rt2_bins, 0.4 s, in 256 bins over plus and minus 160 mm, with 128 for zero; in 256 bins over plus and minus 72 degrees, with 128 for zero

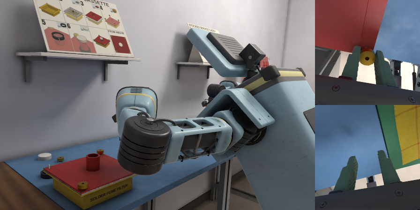R 397 -199 91, 0 -1 -100, -9 -100 1, 35. L 345 385 100, 0 0 -100, -1 -100 0, 24. Base. Camera -242 947 410, 66 -74 -15, -74 -67 4

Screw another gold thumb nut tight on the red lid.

0 128 128 128 128 128 128 173 128 128 126 128 128 128 211 128 128 128
